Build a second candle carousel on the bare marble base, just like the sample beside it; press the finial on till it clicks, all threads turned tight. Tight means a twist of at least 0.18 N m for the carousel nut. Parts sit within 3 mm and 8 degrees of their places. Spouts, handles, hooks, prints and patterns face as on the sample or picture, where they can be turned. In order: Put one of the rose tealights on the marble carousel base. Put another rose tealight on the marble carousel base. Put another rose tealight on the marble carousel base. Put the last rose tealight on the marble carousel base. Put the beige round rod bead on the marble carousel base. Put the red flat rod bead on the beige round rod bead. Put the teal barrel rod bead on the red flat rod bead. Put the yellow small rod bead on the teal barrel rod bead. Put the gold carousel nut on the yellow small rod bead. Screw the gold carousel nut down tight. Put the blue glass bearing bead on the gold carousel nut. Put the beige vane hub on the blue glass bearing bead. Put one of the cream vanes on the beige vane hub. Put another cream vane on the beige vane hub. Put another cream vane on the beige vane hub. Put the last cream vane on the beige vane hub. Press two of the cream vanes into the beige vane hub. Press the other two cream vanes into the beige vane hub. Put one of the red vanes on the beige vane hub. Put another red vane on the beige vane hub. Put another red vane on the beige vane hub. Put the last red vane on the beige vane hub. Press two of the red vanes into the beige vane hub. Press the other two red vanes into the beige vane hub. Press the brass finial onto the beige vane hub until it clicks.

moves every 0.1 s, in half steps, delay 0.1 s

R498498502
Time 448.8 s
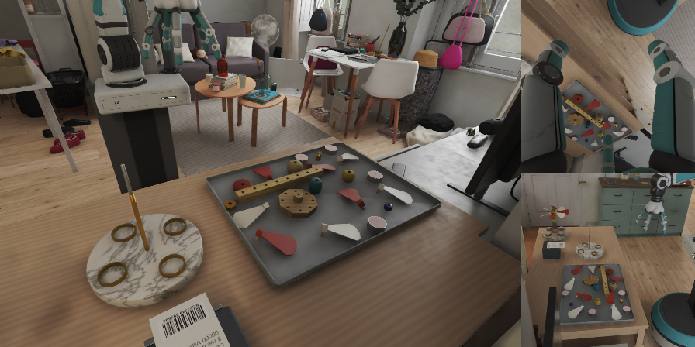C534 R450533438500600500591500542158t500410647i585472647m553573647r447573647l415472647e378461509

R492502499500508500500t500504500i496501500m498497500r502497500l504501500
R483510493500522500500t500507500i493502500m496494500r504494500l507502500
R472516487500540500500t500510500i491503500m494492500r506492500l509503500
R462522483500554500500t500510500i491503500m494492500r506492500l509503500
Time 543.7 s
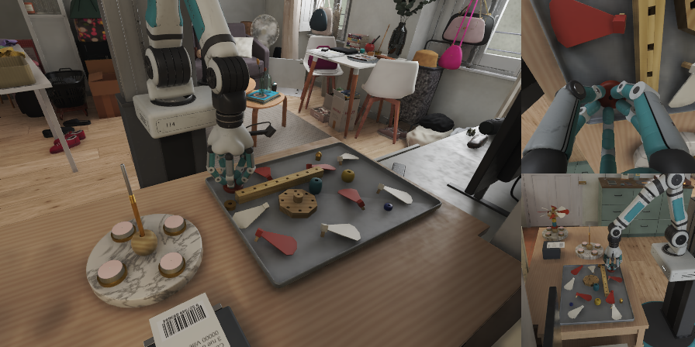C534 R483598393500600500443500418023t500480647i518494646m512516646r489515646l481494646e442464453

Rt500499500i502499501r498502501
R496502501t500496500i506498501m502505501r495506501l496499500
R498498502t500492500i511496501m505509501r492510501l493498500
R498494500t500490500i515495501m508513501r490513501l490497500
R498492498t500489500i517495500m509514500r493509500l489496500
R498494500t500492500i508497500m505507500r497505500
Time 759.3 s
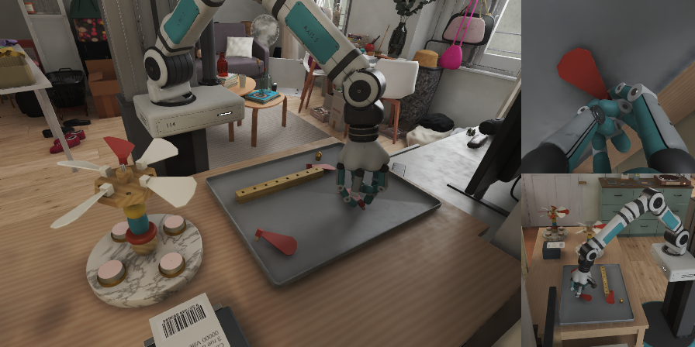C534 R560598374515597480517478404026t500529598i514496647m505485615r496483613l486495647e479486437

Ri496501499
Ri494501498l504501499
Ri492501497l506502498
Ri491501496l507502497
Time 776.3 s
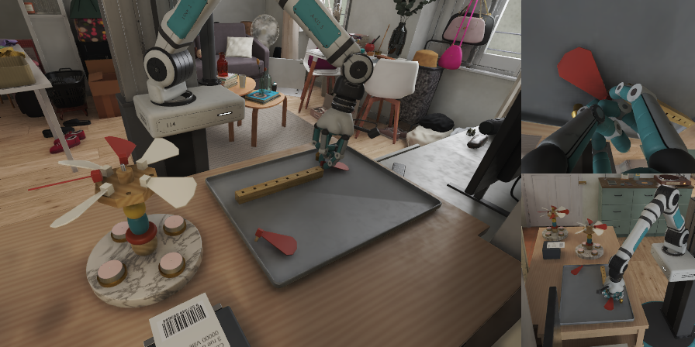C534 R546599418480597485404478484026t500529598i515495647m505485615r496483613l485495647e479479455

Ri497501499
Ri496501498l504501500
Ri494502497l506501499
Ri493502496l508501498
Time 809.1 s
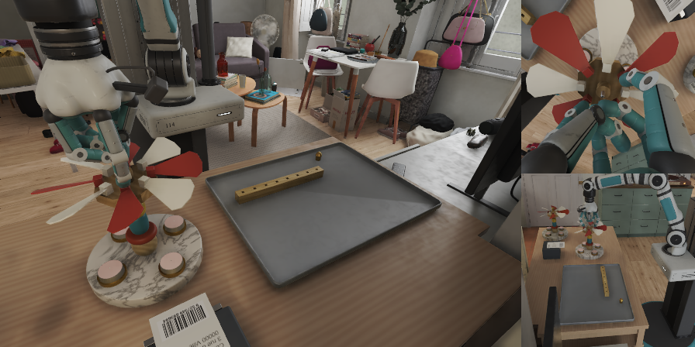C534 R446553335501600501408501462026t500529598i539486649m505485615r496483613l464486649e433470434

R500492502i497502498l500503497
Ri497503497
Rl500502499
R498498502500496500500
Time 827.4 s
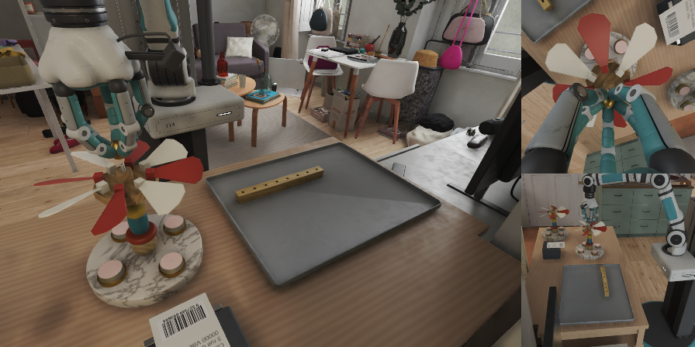C534 R449546336501600500420501441014t500485645i514495646m509512646r491512646l486495646e434469436

Rt500512494
hold
hold
hold
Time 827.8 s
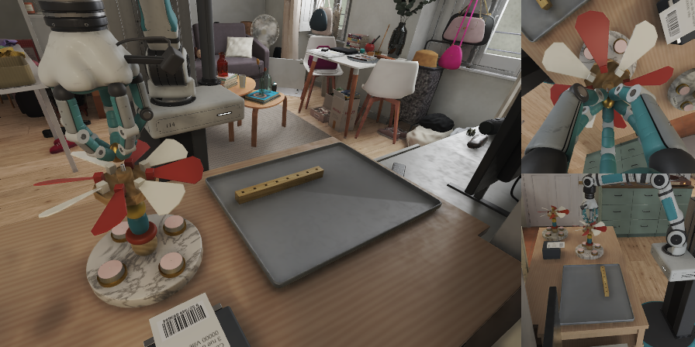C534 R449546336500600500420500441014t500485646i514495646m509512646r491512646l486495646e434469436

hold
R501498504
hold
R500498502
hold
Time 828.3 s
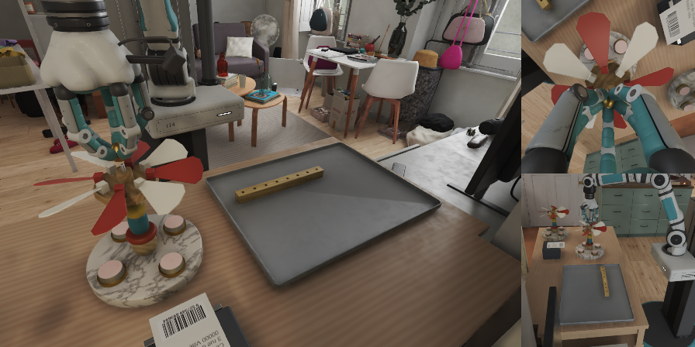C534 R449546336500600500420500441014t500485646i514495646m509512646r491512646l486495646e434469436

hold
R498500502t500512493i485506491m490486490l515505491
R498506502
R498510500
R498510500
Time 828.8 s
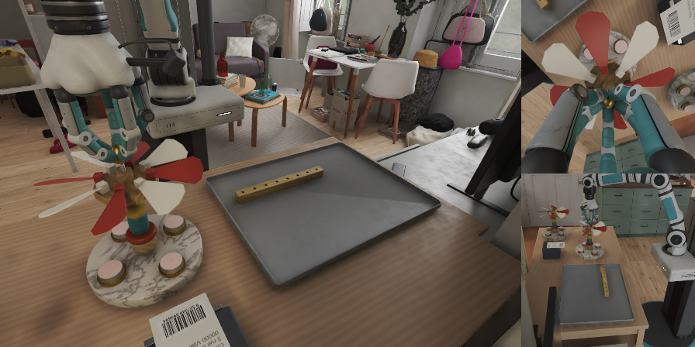C534 R449547336500600500420500441014t500485646i514495646m509512646r491512646l486495646e434469436

R500508502
R499508504
R498498502
hold
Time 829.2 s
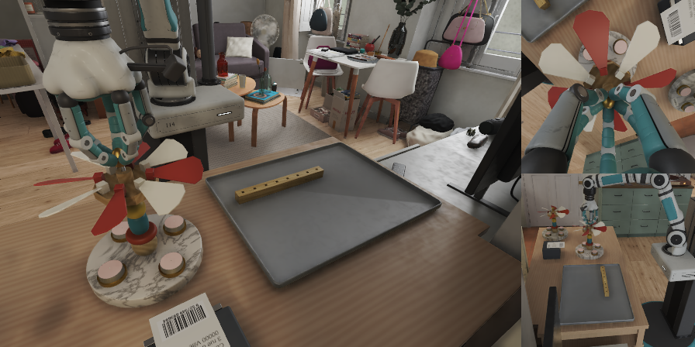C534 R449548336500600500420500441014t500486646i514495646m509512646r491512646l486496646e434469436

hold
hold
hold
hold
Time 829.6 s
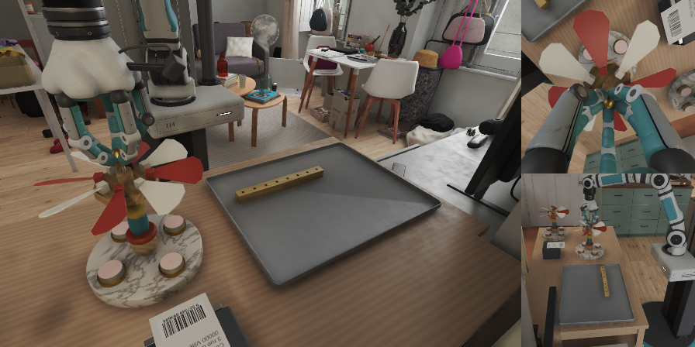C534 R449548336500600500420500441014t500486646i514495646m509512646r491512646l486496646e434469435

hold
Rt500513492m489486490r510485490l515504491
R502498502
hold
R501500504
R499506504
R498508502
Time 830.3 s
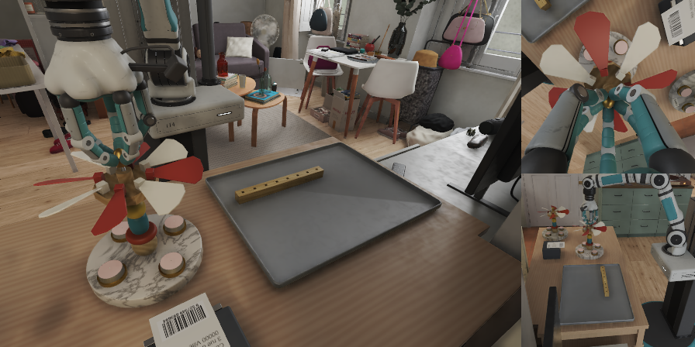C534 R449549336500600500420500441014t500486645i514495646m509512646r491512646l486496646e434469436

R498508500
R498504502
hold
hold
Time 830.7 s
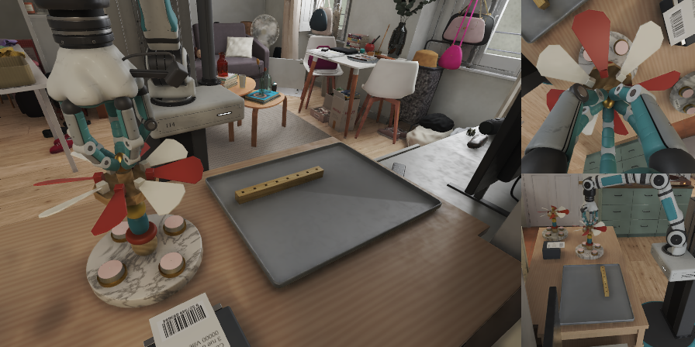C534 R449550336500600500420500441014t500486645i514495646m509512646r491512646l486496646e434469435

R500500502
R500504502
R500510502
R498514502
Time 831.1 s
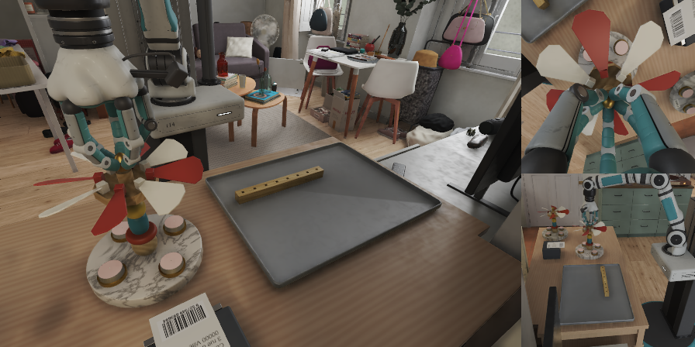C534 R449551336500600500420500441014t500486645i514495646m509512646r491512646l486496646e434469435

R498518502
R500522502
R500524502t500511494i484505489l516505490
R498522500
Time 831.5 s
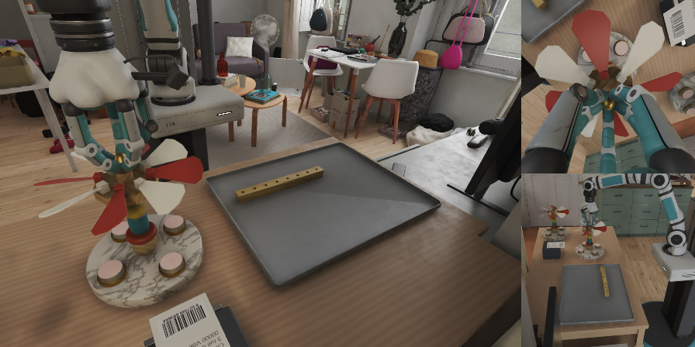C534 R449553336500600500420500441010t500488644i512496645m508511645r491510645l488496644e434470435

Rt500508496i487504492r511488491l513504493
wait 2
R498510502
R498514502i487506492m492487491r511490491l513505492
R500516502
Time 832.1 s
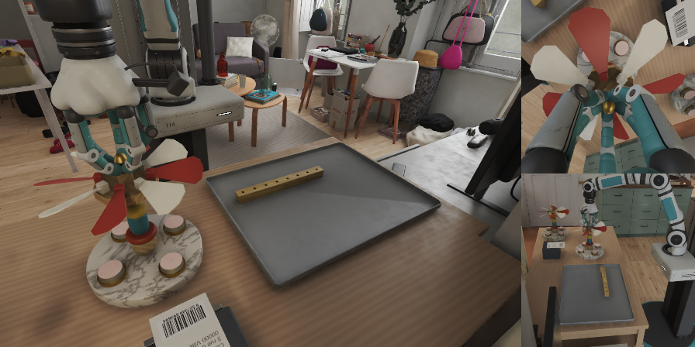C534 R449553336500600500420500441010t500488645i512495644m507511645r491510645l488496645e434470435

R500518502
Ri486505492m491488491r510489491l513504492
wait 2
R500522502
R500526502
R500528502
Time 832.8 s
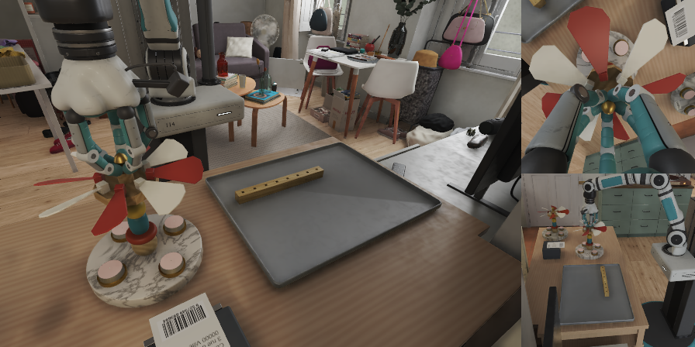C534 R449553336500600499420500441010t500488645i512494645m508510644r491509644l488497644e434470435

R500532502502500500500
hold
hold
R500520500
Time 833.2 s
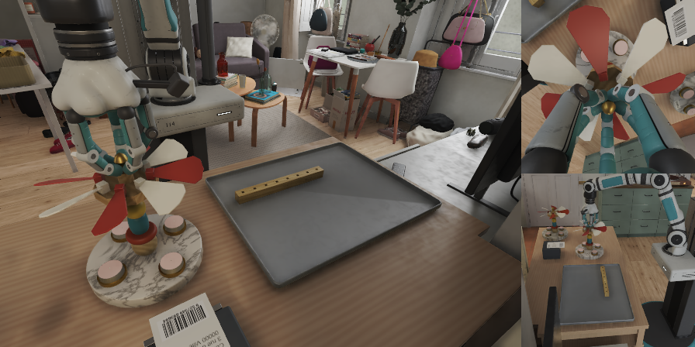C534 R449554336500600498420499441009t500487645i512494645m508510644r492509644l489496644e434470435

R500508500
R500500502
R500494502
hold
